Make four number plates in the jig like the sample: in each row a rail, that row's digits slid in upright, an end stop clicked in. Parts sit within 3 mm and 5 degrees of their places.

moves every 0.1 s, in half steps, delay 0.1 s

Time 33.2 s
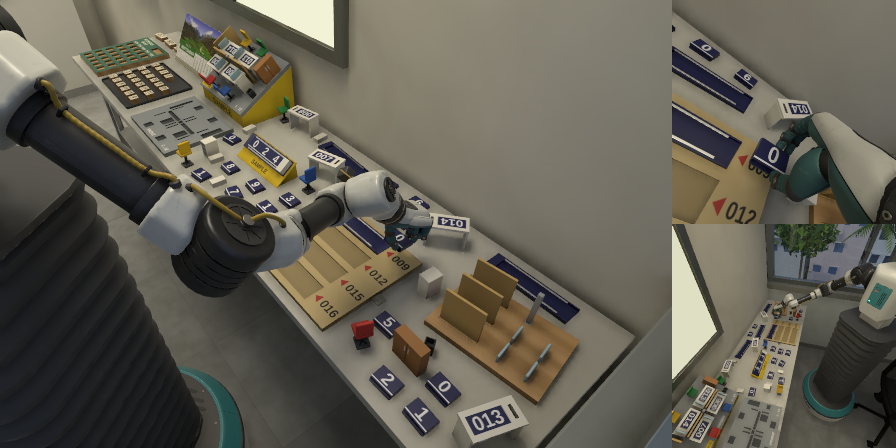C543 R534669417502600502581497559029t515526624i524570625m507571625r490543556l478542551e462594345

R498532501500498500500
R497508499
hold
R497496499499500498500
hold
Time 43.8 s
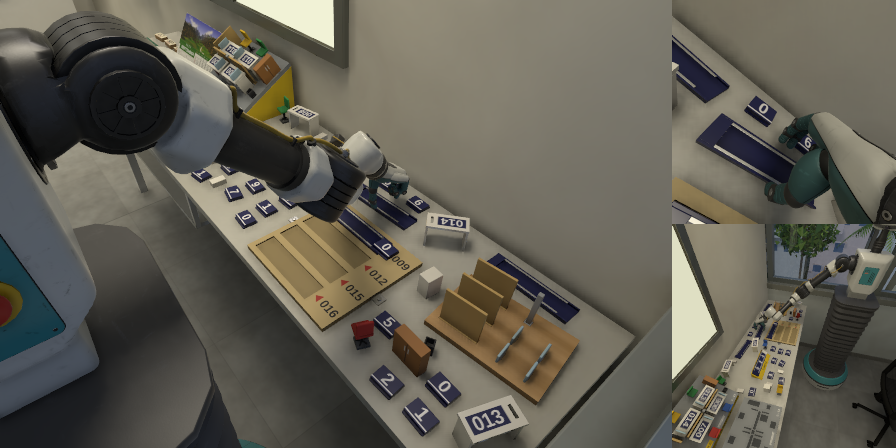C543 R530680469500600500576500565057t515511624i523583626m506583625r490540566l478539559e493598381

R495514496
hold
hold
hold
hold
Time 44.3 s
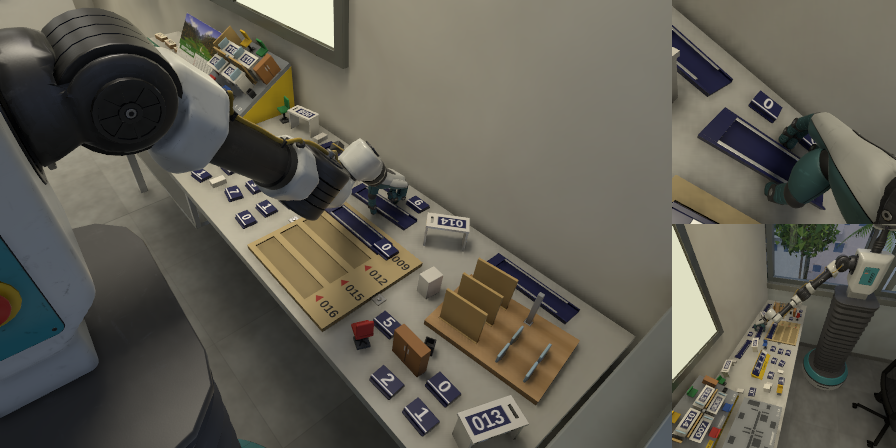C543 R530684469500600500576500565057t515511624i523583626m506583625r490540566l478539559e488599384

hold
Rt500511500i500489500m500489500
Rt500510500i500496500m500496500r500500499l500500499
Rt501519497i499491499m500492498r500500497l501500497
Rt502526494i499490498m500490497
R498486495t502523495i499489498m499489497r500500497l501501497
R491466490t501524495i499486498m499485497r500500497
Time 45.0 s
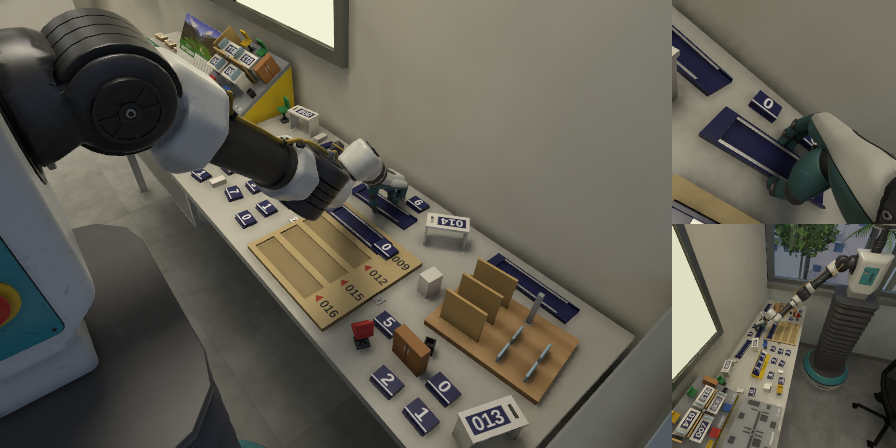C543 R530684469500600500576500565045t515518624i523578625m507578625r490540563l479539557e488599384

R479450482500502500500r500500497l500500498
R464452465498502499500t501525494m500486497r500500497l500500498
R452458452498502499500r500500497l500500498
R438466443498502499500
R426476434498502499500r500501498l500501498
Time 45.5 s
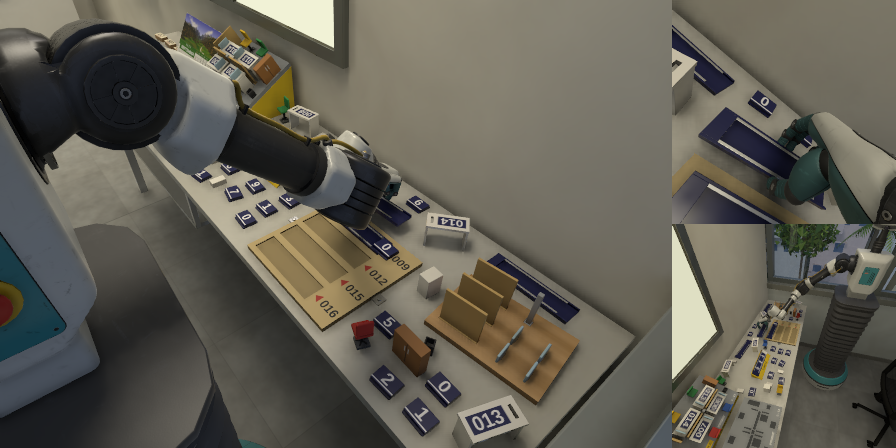C543 R523675462501600500577500564044t515518624i523577625m506577625r490540559l479540554e504594371

R422486428496502499500
R421492426496502499500
R420496427498502499500r499501499l500501499
R420500427498504499500
R424504429496504499500
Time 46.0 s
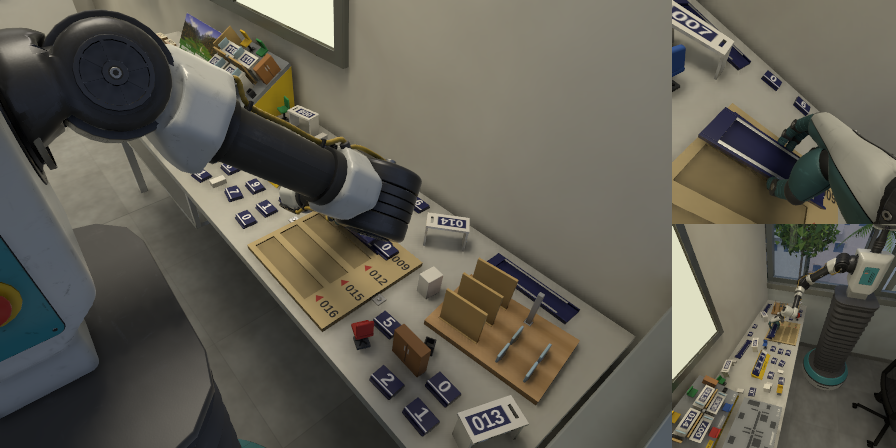C543 R504672443502600498578499562044t515518624i523577625m506577625r490541557l478541552e511592359

R427508432r500501499
R439514445498502499500
R455518462
R472516479498500499500
hold
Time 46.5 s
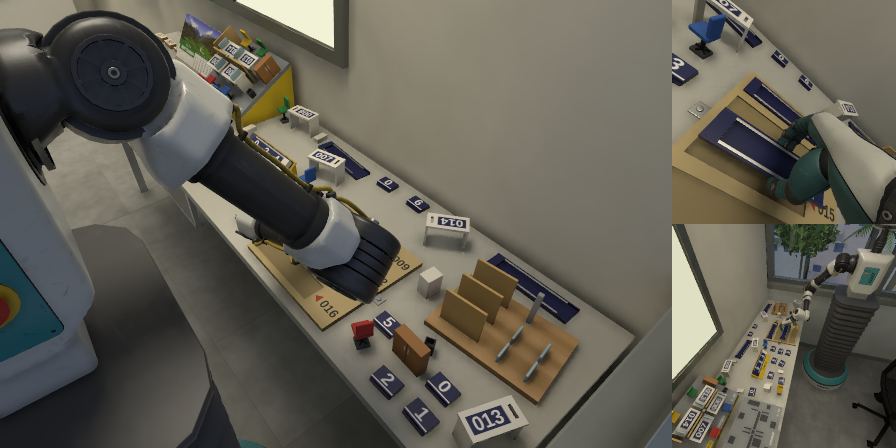C543 R487675427503600496580499560044t515518624i523577625m506577625r490542556l478542551e502604345

hold
hold
hold
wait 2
R497498501
hold
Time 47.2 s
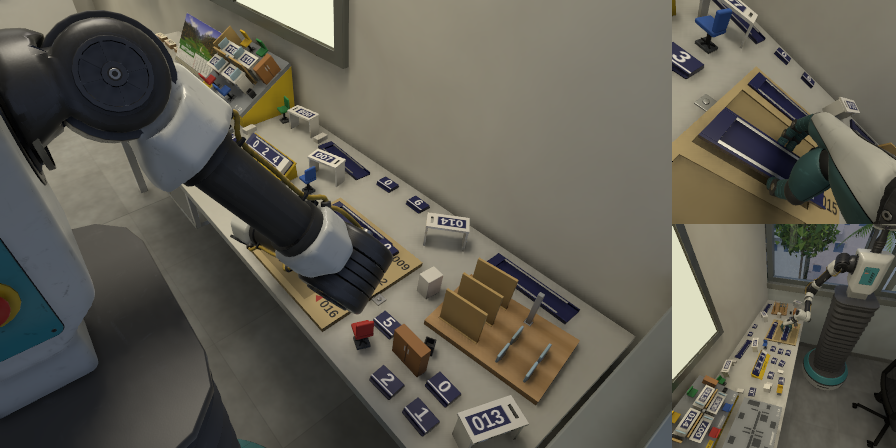C543 R486676427504600496580500560044t515518624i523577625m506577625r490542556l478542551e501605344

hold
R498510499
R498520499502500501500
R498516499
R497508501
R496504499
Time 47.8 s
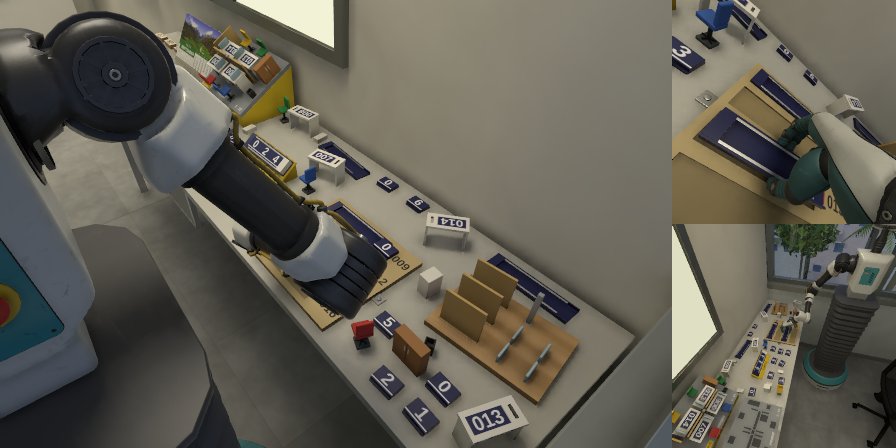C543 R486680427503600497580500560044t515518624i523577625m506577625r490542556l478542551e499607343

R494500498
R491498495
R491496495
R496498500
R498500506
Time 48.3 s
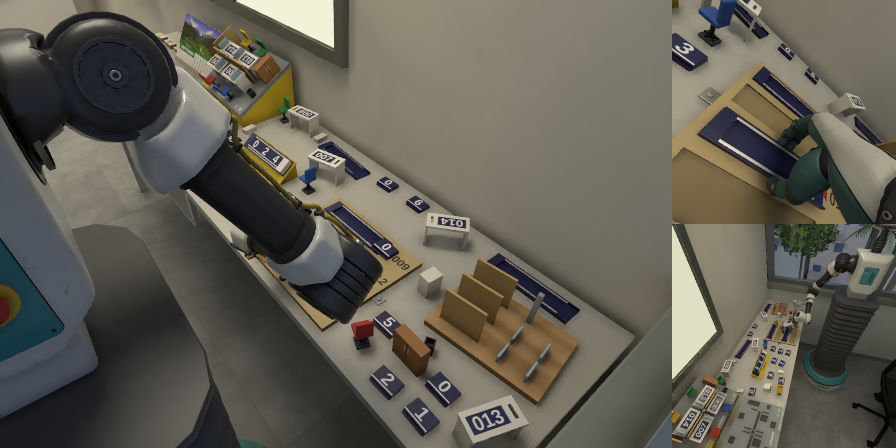C543 R485681426503600497580499560044t515518624i523577625m506577625r490542556l478542551e497608342

R495500509
R493500508
R493500508
hold
hold
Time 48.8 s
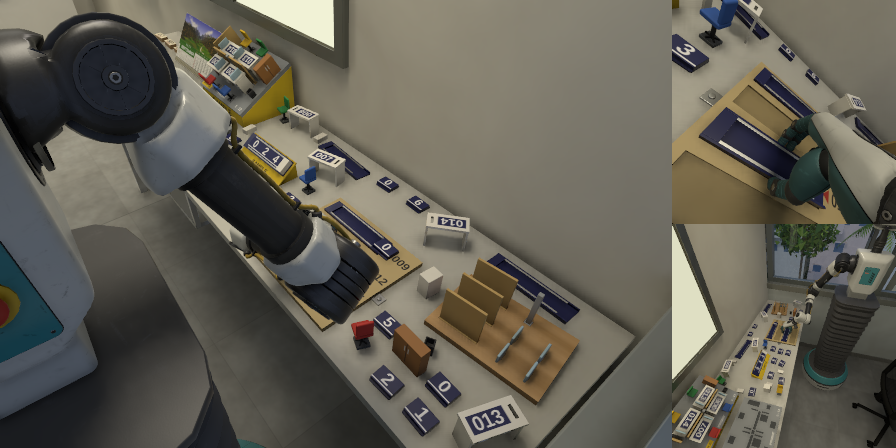C543 R485681427503600497580499560044t514518624i523577625m506577625r490542556l478542551e496608344

R497498503t503520496i500491498m500490497
R497498501500500500500t501507499i500497499m500497499
R497498501t500499500i500501500m500501500
R495494502t500497500i500503500m500503500
R489474507t500495500i500505500m500505500
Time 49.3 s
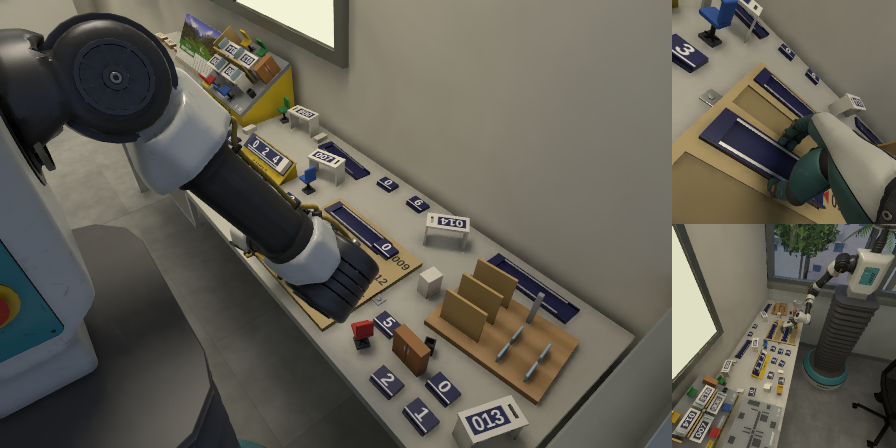C543 R485681427503600496580500560048t513516624i523578625m506579625r490542556l478542551e496608344

R477454515500502500500t501494500i500506500m500505500r500500503l501498502
R452452531502502501500t501496500i500502500m500502500r500499504l501497503
R428460550502504501500t501499500r500500505l500498506
R414474559502506501500i501499500r500500504l500499505
R408486562501506503500r500500504
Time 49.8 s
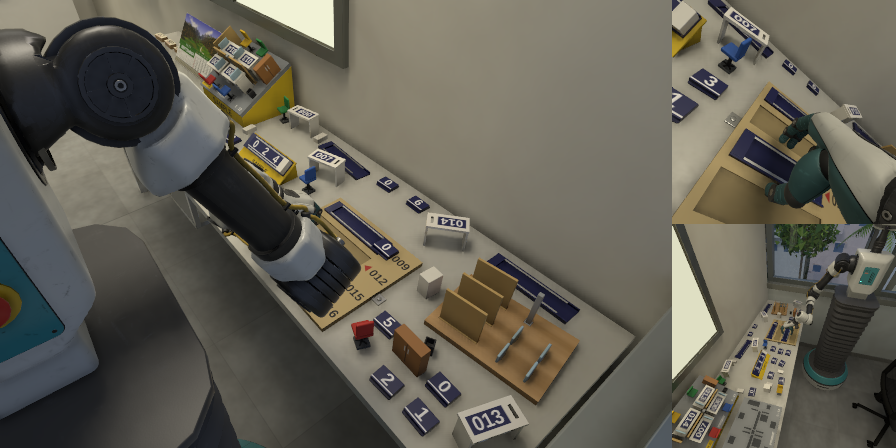C543 R474671435502600498582499558057t514511624i523583625m506583625r490542561l478539556e490612349

R408494564501504503500r500500502l501500502
R410500563502504501500r500500502l501500502
R414506560504504501500
R420512553504504501500r500499501
R440522541r500499501
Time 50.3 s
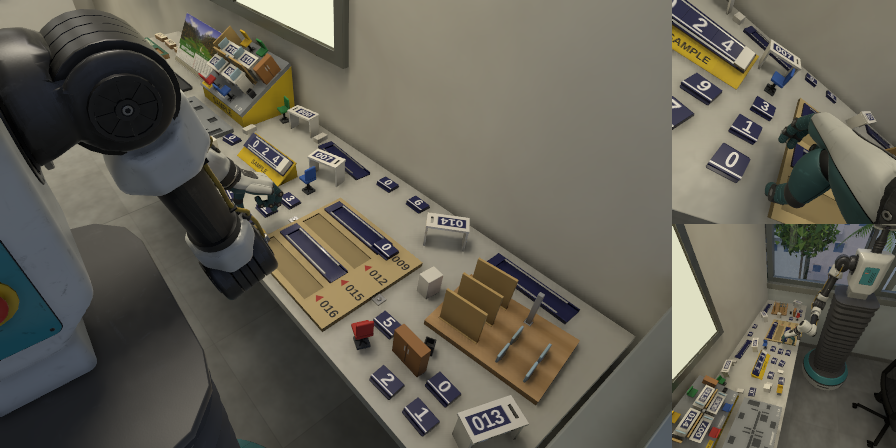C543 R450672452501600499584500554057t515511624i524583625m506583625r490542565l479539559e461619362

R458526527502502501500
R481516510r500499501
R495504502
hold
hold
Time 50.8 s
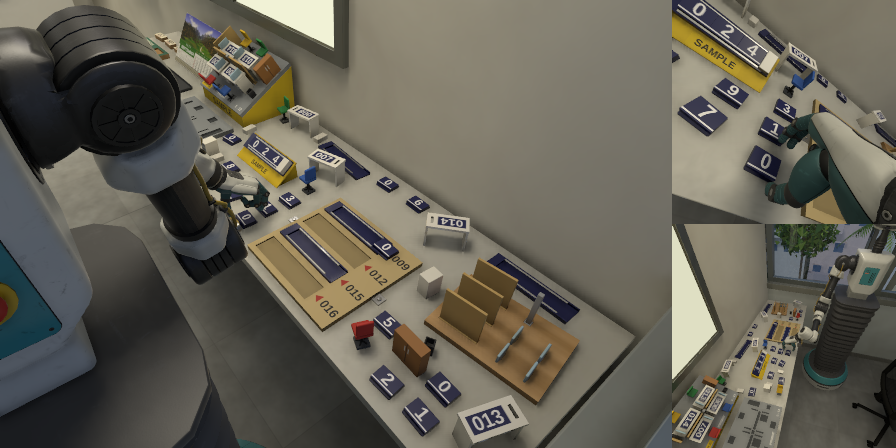C543 R442677457500600500585500553057t515511624i524583625m506583625r490540566l479539559e449618368

hold
R499496497
R500502496t500505500i500495500m500495500
R502514494500496500500
R502522494t500505500i500495500m500495500
R501526496t501506500
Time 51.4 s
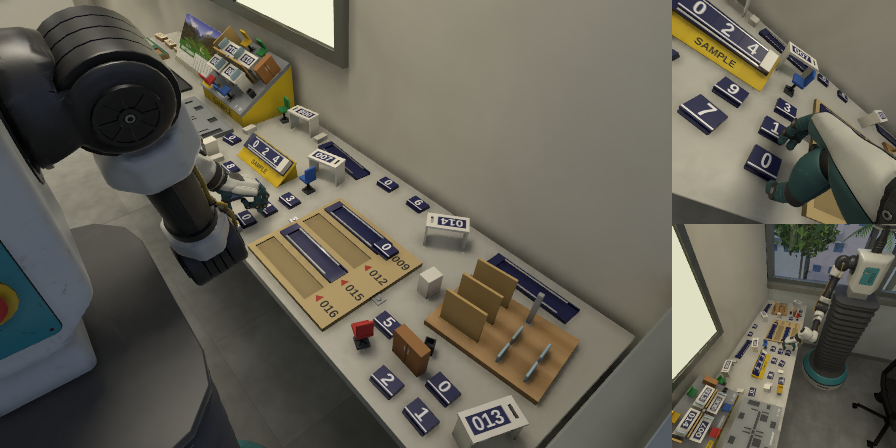C543 R443678457500600500584500554050t515514624i524579625m506579625r490540566l479539559e449618368

R498524499t500501500
R498518499t501508499i499495500m500496499r500500499l500500499
R498510499t500499500i499500500m501500500r500500501l500501500
Ri500501500m500501500r500500501
Rt500495500i501503500l500500501
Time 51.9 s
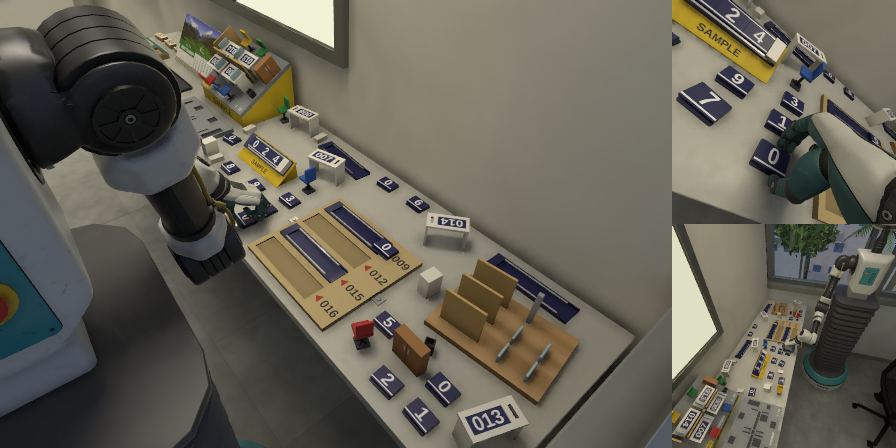C543 R443684457500600500584500555039t515521624i523574625m506575625r490540566l479539559e448618368

Rm500501500
Rt500496500
Rt500511500i500489500m500489500r500500499
Rt500508500i499497500m500497500l500500499
Rt501517497i499493499m500493498r500500497l501500497
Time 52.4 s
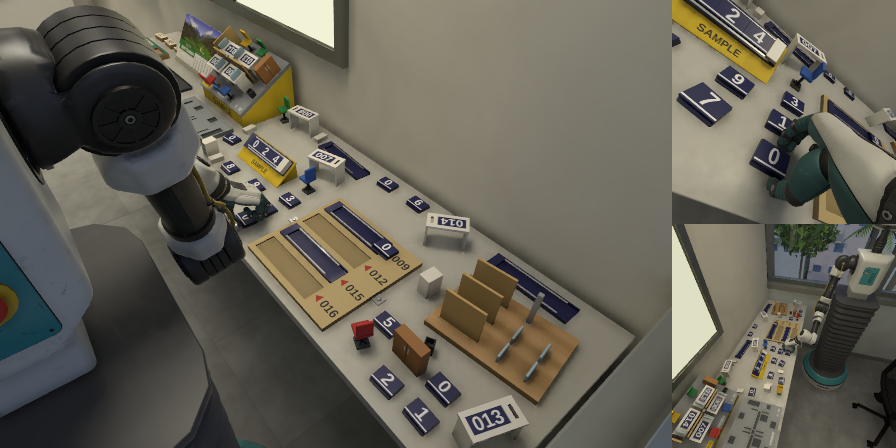C543 R443684457500600500584500555041t515518624i524575625m506574625r490540567l479539560e448618368

Ri499495499m500496498r500500497
R499486497500494500500t501507499i500496500m500497500r500500497l501500497
R500464496500488500500t500507499m500496500r500500497
R503440497503482499500t501509499i500495499m500494499l500501498
R505424498503476499500t501511498i499493498m500493498r500501498
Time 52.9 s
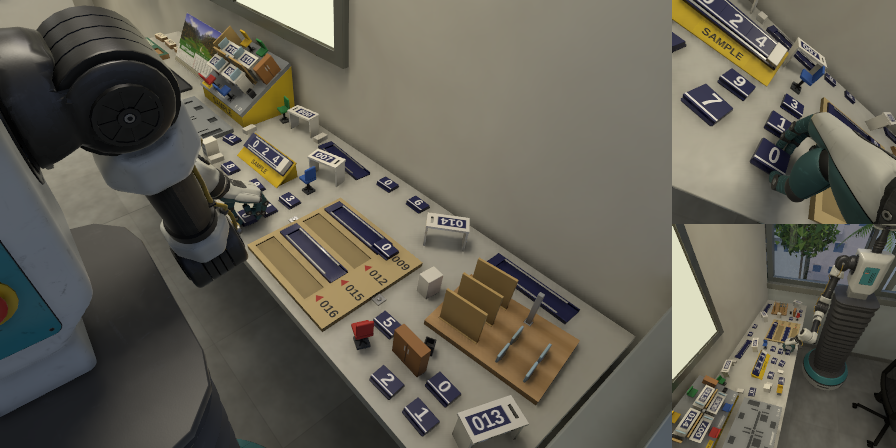C543 R443681457500600500581500558031t515525624i524571626m506571625r490540562l479539556e450619367

R514432497501474498500t501513497i499493498m500492498l500501499
R526458499501478498500t501515497i499493499r500501498l500501499
R526480499500486500500t501516496m499491497l500501499
R513492499500494500500t502517496i499492499l500500499
Rt502518495i499491498m499490496r499501498l500500499
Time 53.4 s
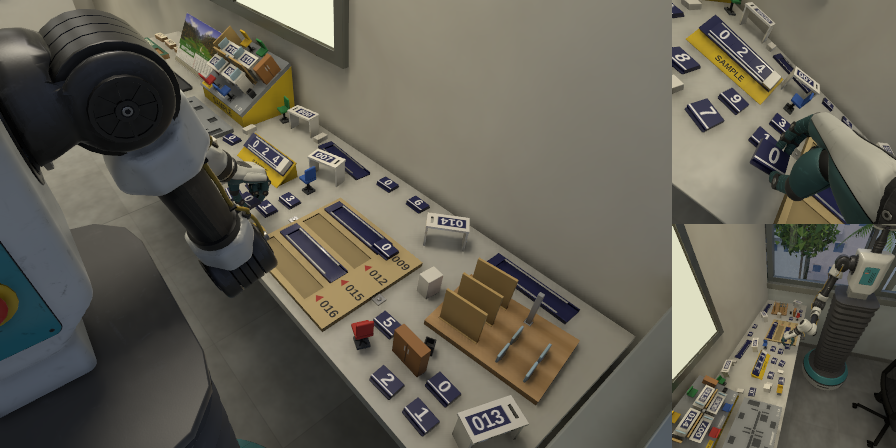C543 R448668457501600501569498573030t515526624i523570626m507571626r490541560l479541554e461619363

hold
R496498499t502520494i499490497m500489496l500501499
B498499496
Rt502522493i499489497m500488496r500501498l500500499 B494495485
B487489469
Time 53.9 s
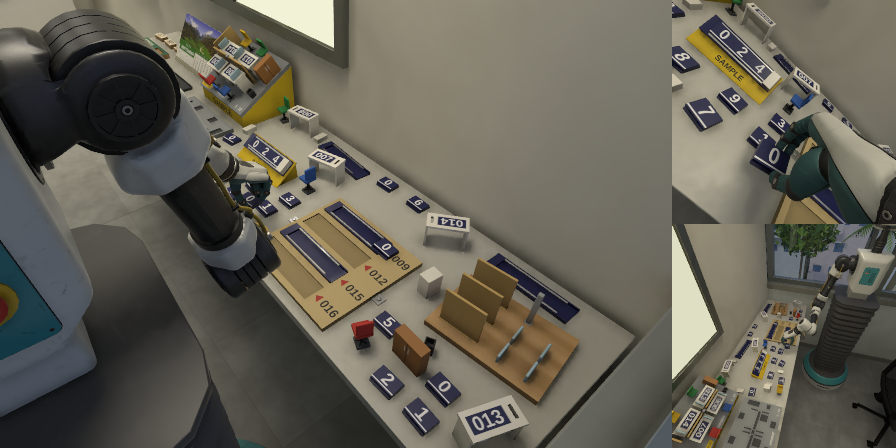C543 R448668456501600501568498573030t515526624i523569625m506571625r490542558l478542553e462619362

B479484454
B473480442
B470477434
B469476431
B469477432
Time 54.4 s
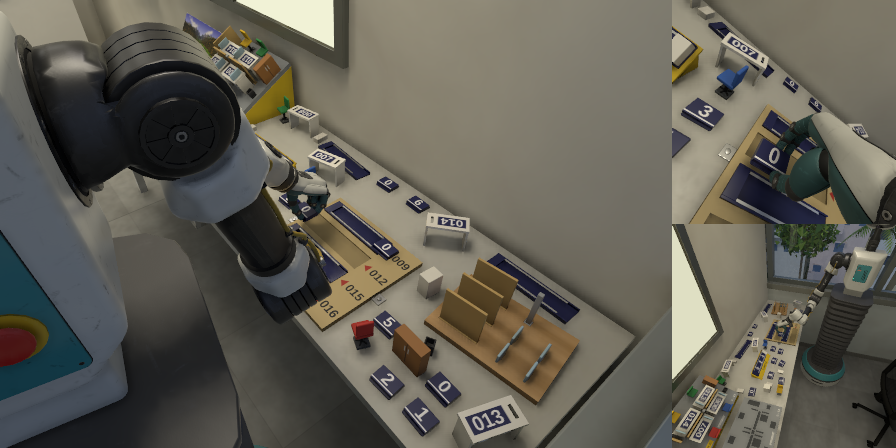C543 R488668443501600501580498560029t515526624i523569625m506571625r490543556l478541552e485619348

B471479436
B476483446
B482487459
B489491475
B496496490
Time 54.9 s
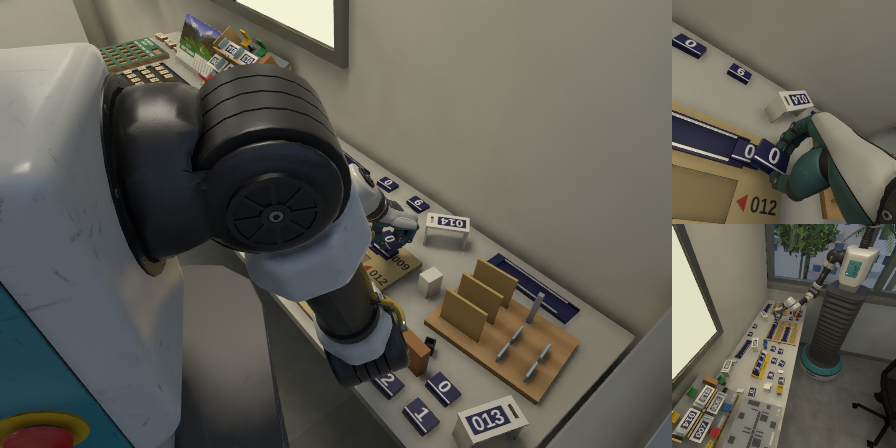C543 R531668416501600501591498541029t515526624i523569625m506571625r490543556l478541552e506619325

hold
hold
hold
Rt504522493m499487495l501501499
hold
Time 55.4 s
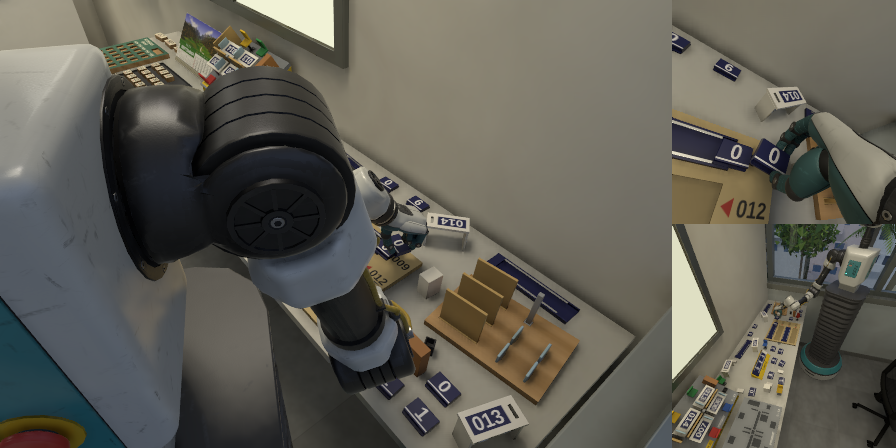C543 R533668415502600501592498539029t515526624i523569625m506571625r490543556l478541552e508619324

hold
hold
hold
R500500500500498500500
R510510497500486498500
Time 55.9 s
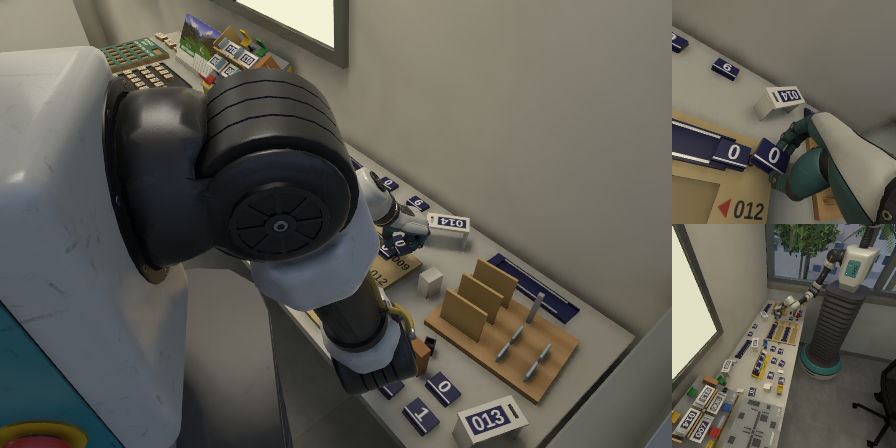C543 R534668415502600501592498539029t516526624i523570625m506570625r490543556l478542551e508619323

R522524495502474498500
R518536493502468498500t501522493
R508540496502470498500
R500526498500482498500
hold
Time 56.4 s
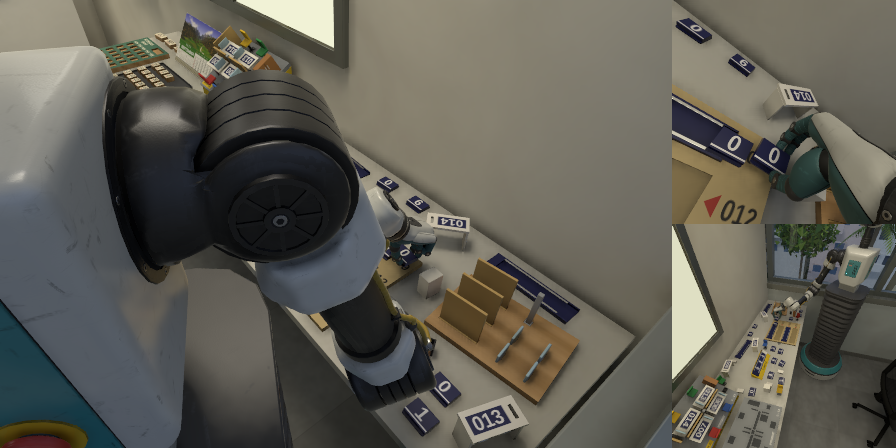C543 R537676414503600502582497558029t515526624i523570625m506570625r490543556l478542551e513618318

hold
hold
R498506500502498498500
R498514498504496498500
R498516498
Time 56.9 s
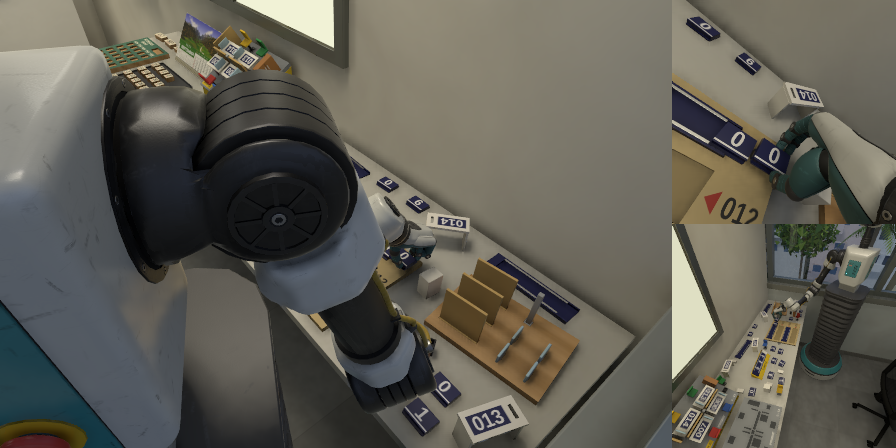C543 R537678414504600502580496560029t515526624i523570625m506571625r490543556l478542551e512619318

R496510504
R487502517
R480498525
R476498528
R476498528
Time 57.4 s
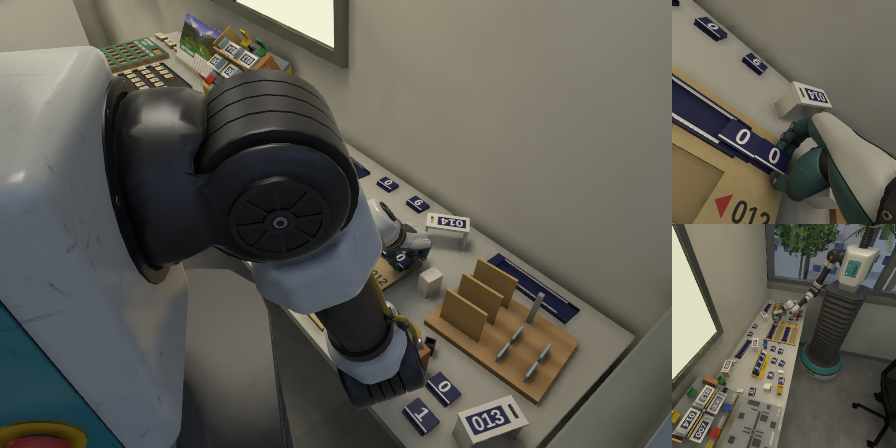C543 R535681417504600503579495561029t515526624i523570625m506571625r490543556l478542551e509619321

R476496530
R478496527
R481498521
R485498515
R492496506
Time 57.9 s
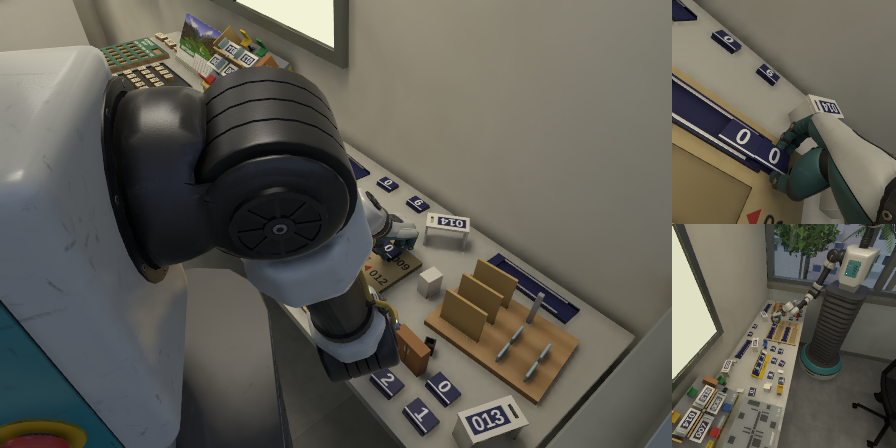C543 R529681424504600503579495561029t514526624i523570625m506571625r490543556l478542551e503619328

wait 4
R500498498
hold
R500496496
hold
hold
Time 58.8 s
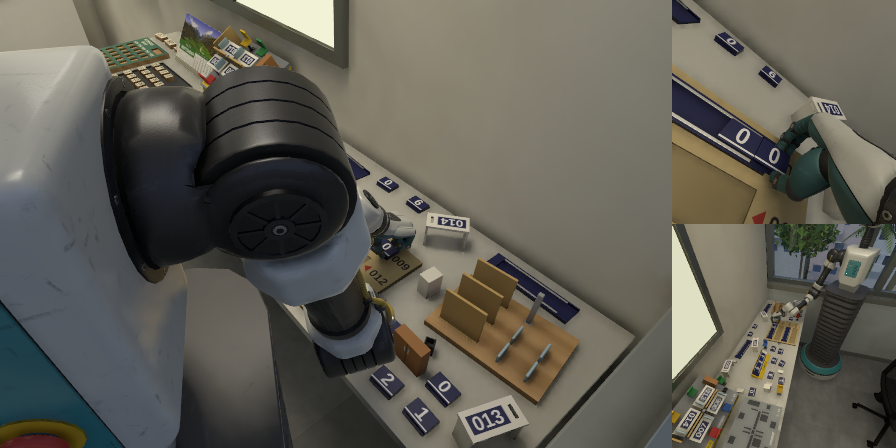C543 R529681425504600503579495561029t515526624i523570625m506571625r490543556l478542551e503619329

Rt503521494m500486495
Rt502511498i500495499m500493498
Rt499500500i500500501m499500500
Rt500498500i500502500m500502500
Rt500496500i500504500m500505500
Rt500489500i500510499m500511500r500499502l500499501
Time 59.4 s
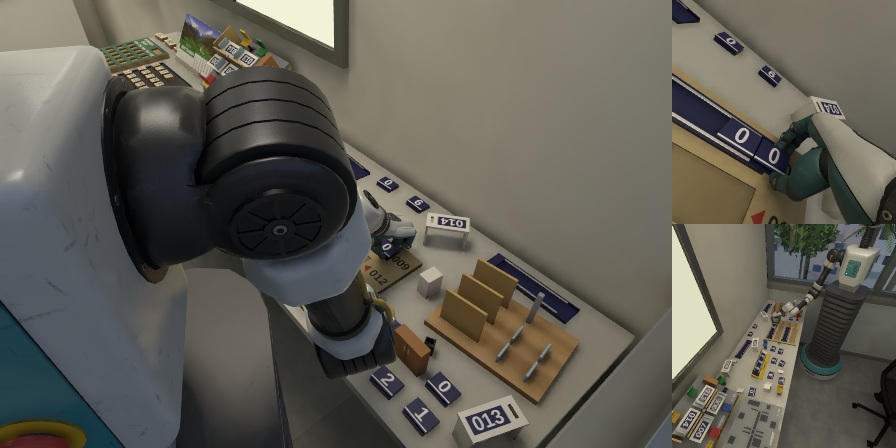C543 R529681425504600503579495561032t514524624i523571626m506571625r490543556l478542551e503619328

Rt500486500i500512500m500510500r500499504l501498505
Ri500508500l500499503
Rt501493500r500499506l501497503
Rl501498503
Rt501500500r500499505
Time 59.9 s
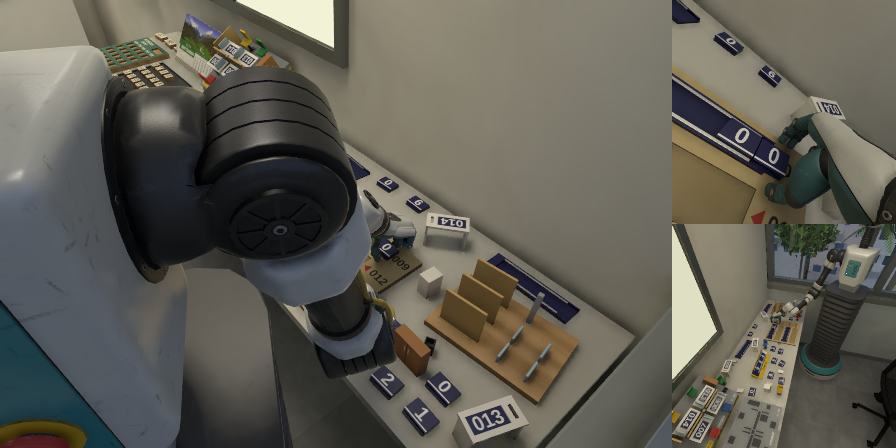C543 R529681425504600503579495561058t515510624i523583626m506583625r490541561l478540555e503619329

R500484500t500501500r500500502l500500502
R504458498r500500502
R516432493t500501500l500500501
R531416486l500500501
R553416479
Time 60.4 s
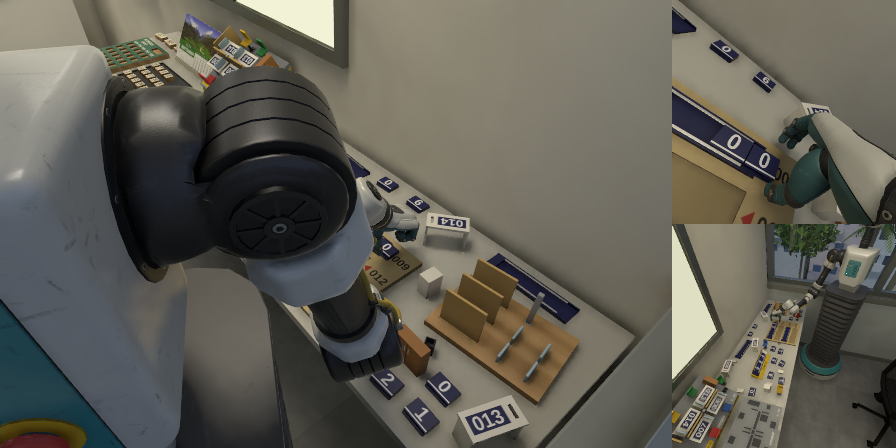C543 R530673424504600504579495561058t515510624i523583626m506583625r490540566l479538558e506619327

R574428471498500502500l500501501
R588446467
R594462464
R600474462498500500500
R602484462498500502500
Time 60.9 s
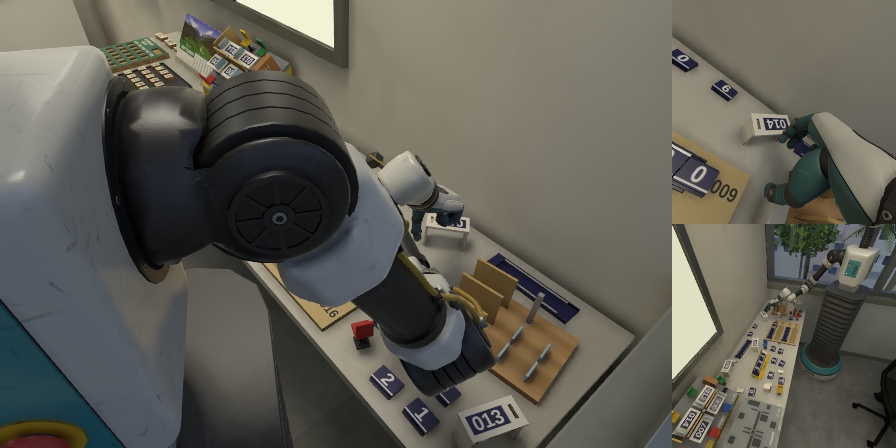C543 R551657417503600503579496561058t515510624i523583626m506583625r490540566l478539559e531610319

R602488462
R602494462498502502500
R602496462
R602496464
R600506464498500500500
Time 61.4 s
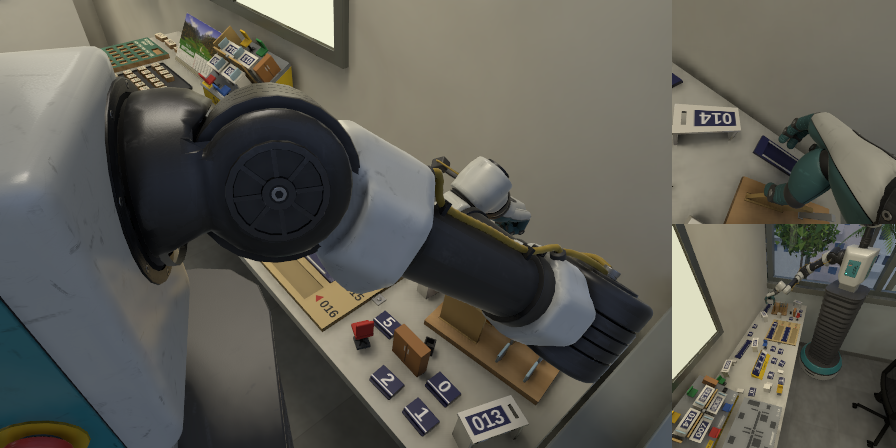C543 R579655406501600501579498561058t515510624i523583626m506583625r490540566l478539560e557585312

R596524464
R578548471
R551574481500502500500
R521582491
R502572496
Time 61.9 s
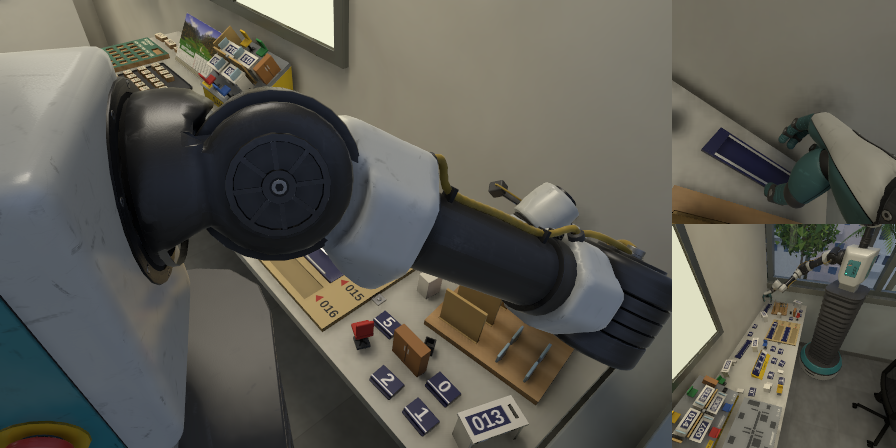C543 R602665398500600500580500560058t515510624i523583626m506583625r490540566l478539560e557584312

R494546500
R492520500
hold
hold
hold
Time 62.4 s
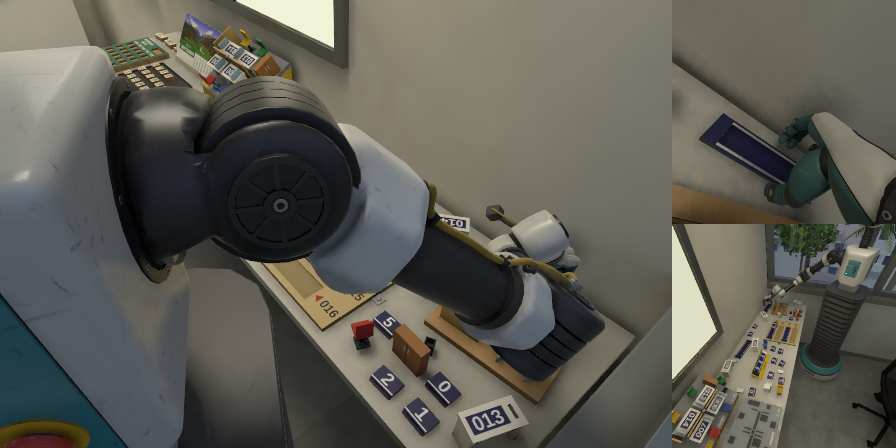C543 R602676398500600500580500560058t515510624i523583626m506583625r490540566l478539560e549595316

hold
hold
R494496502
hold
hold
hold
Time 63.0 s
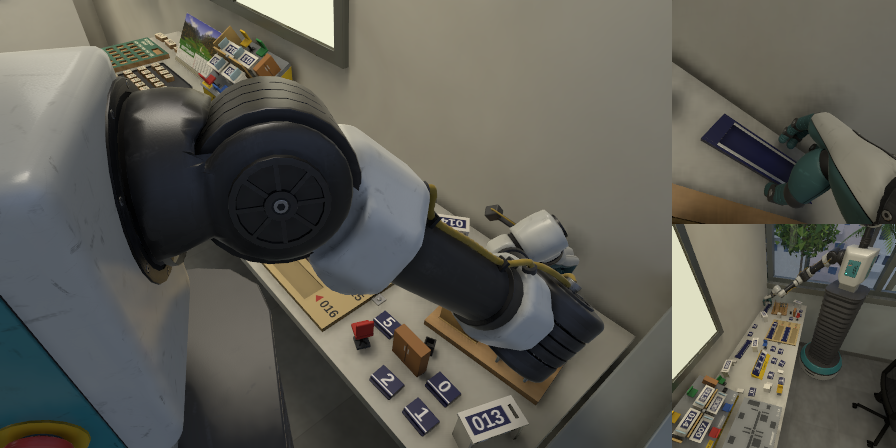C543 R602676398500600500580500560058t515510624i523583626m506583625r490540566l478539560e549595316

R504506502
R508518505
R504526506
R500526502
R498520498498502500500
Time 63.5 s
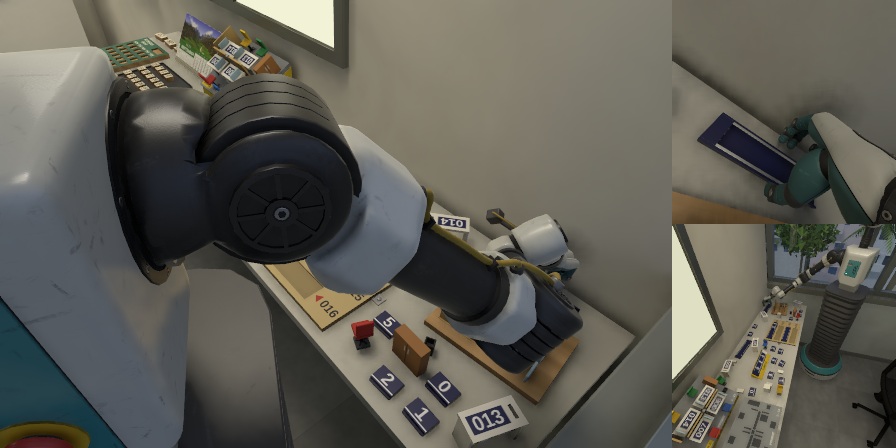C543 R603680399500600500580500560058t515510624i523583626m506583625r490540566l478539560e545598320

R498512498
R496504500500500500500
hold
hold
Rm501500500
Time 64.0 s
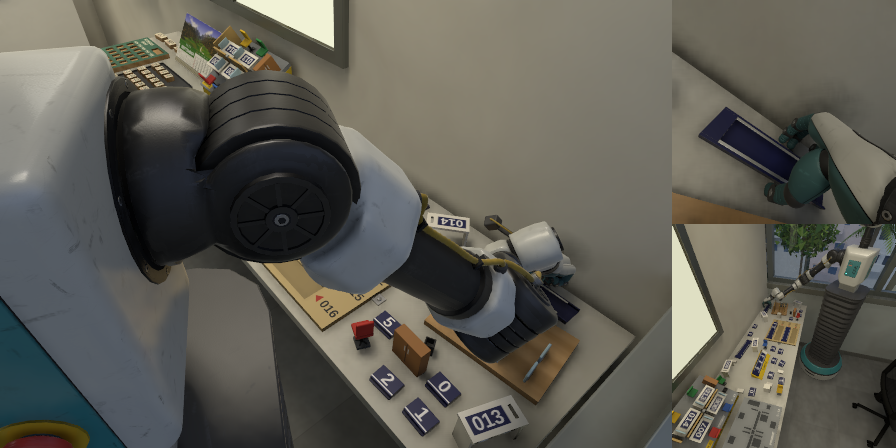C543 R603684399500600500580500560058t515510624i523583626m506583625r490540566l478539560e542600324

Rt500506500i500494500m501494500
Rt500503500i500499500m500499500
Rt500511499i500495499m500495499r500500498l501500499
Rt501520497i499490499m500491498r500500497l501500497
R498492498t502526494i499486498m500487497r500500497
R496470500t502523495r500500497l501500497
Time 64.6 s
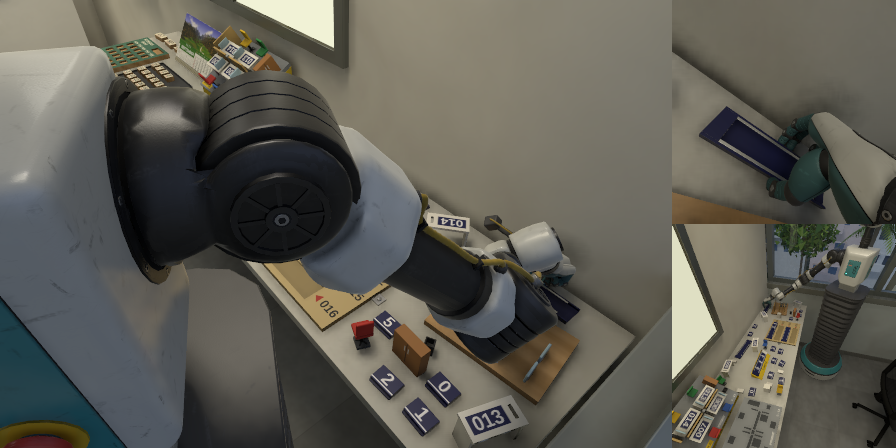C543 R603684399500600500580500560046t515518624i523579625m506579625r490540564l479539558e542600324

R492444502t502524494i499486498m499486497r500500497
R480420505r500500497l500500498
R463408510i499487498r500500497l500500498
R441412520t501525494l500500498
R425424527498500500500r500501497l500501498
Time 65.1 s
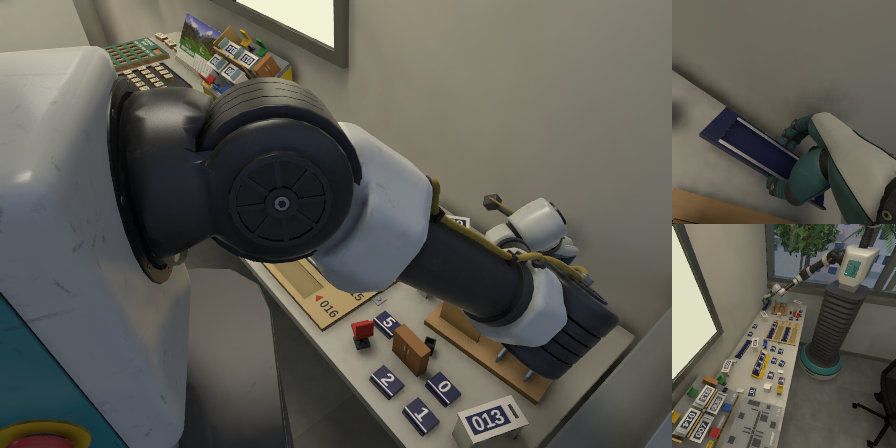C543 R599670400500600500580500560044t516518624i523577625m506577625r490540560l479539554e553591314

R414438531
R406450534
R400462536498498500500r500501499l500501499
R400470536498498498500
R398478538
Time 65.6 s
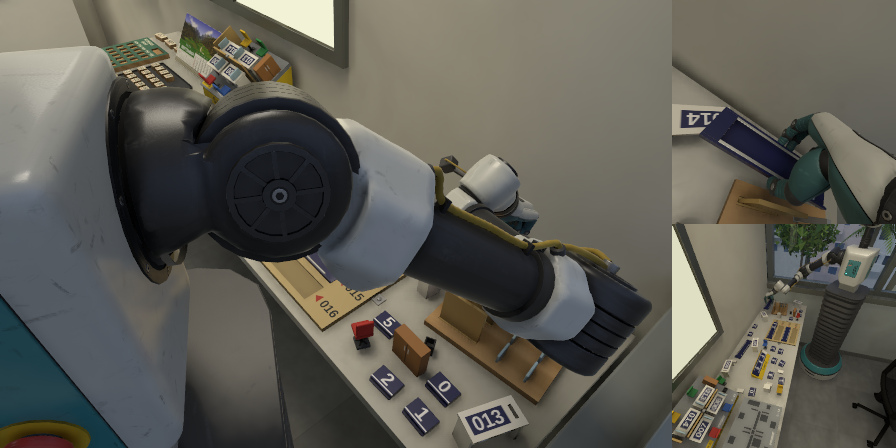C543 R577655408501600499580500560045t515518624i523577625m506577625r490541557l479541552e554589314

R396486538r499501499l500501499
R396492536498500500500
R398496536
R396498536498500498500
R396502536
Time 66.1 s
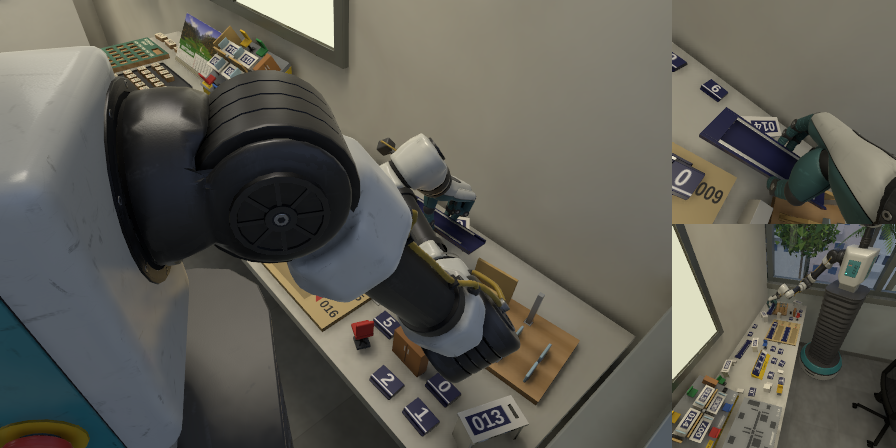C543 R550652418501600498580500560045t515518624i523577625m506577625r490542556l478542551e531609323

R396506536
R398510536498498500500
R398516536
R402522534
R406534532500500498500
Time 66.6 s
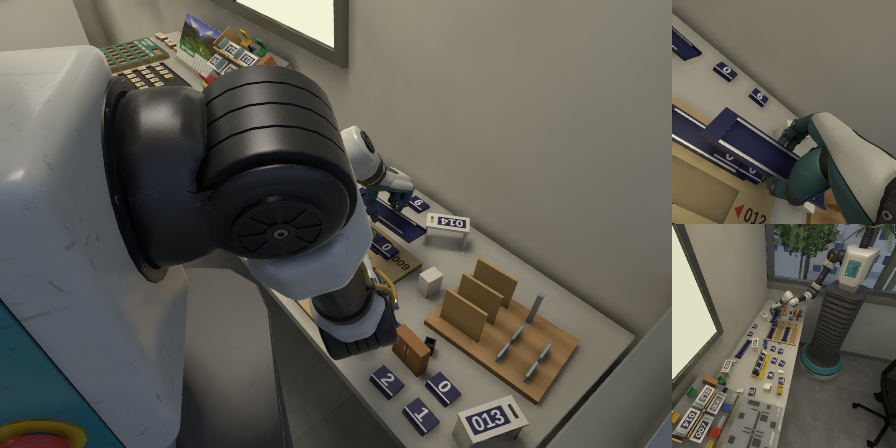C543 R523655428502600496579501561045t515518624i523577625m506577625r490542556l478542551e501617335

R412544529
R425558525
R441568520500498500500
R465566510
R482552503
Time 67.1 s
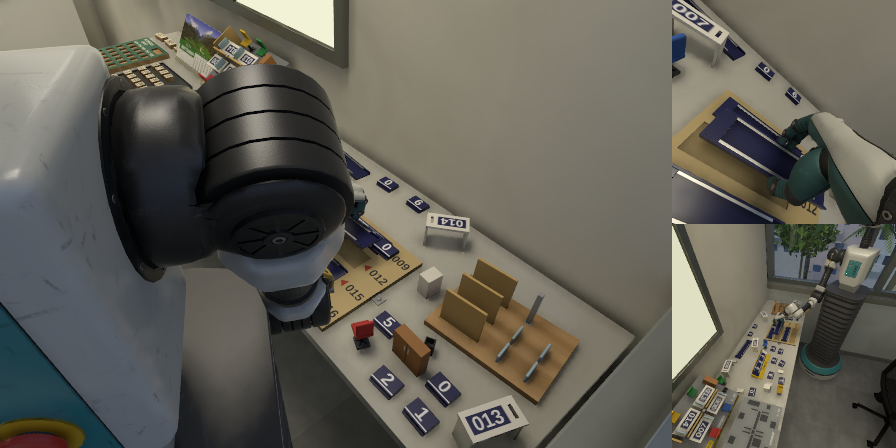C543 R501669436504600495579500561045t515518624i523577625m506577625r490542556l478542551e482616342

R494528498
R498506498
hold
hold
hold
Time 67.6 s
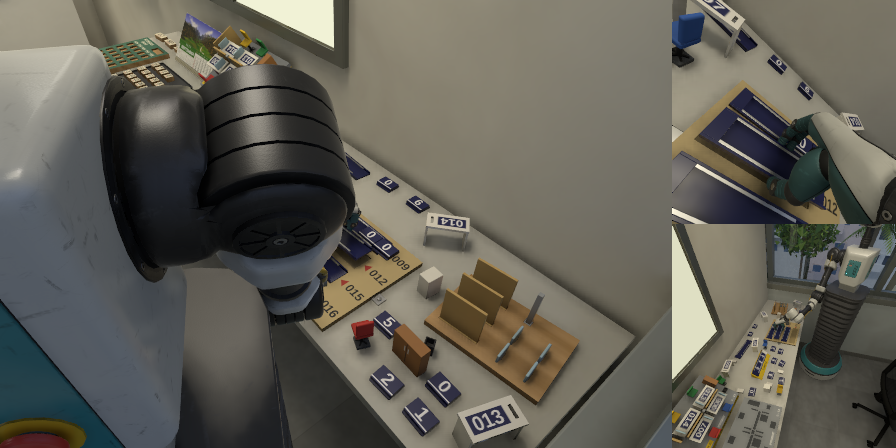C543 R499676437503600495579500561045t515518624i523577625m506577625r490542556l478542551e481615344

hold
R502496496
hold
hold
hold
R500508498502502498500
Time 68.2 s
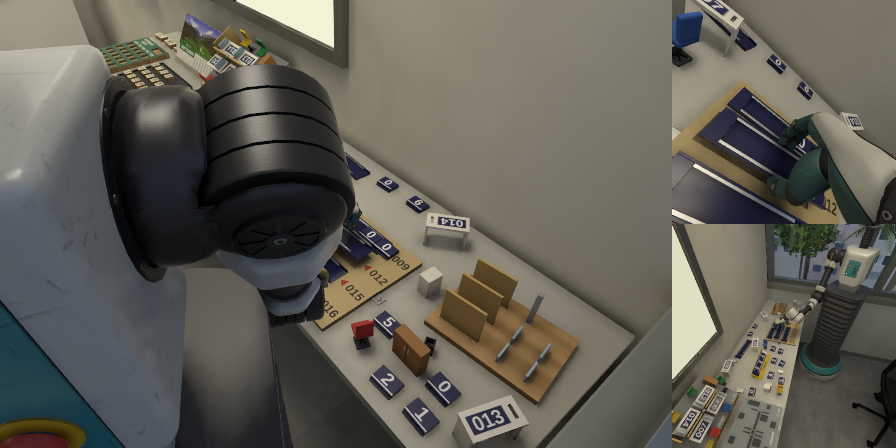C543 R500676436503600495579500561045t515518624i523577625m506577625r490542556l478542551e481615344

R498516498
R498516498502500500500
R498508500
R498502496502500500500
R496496496
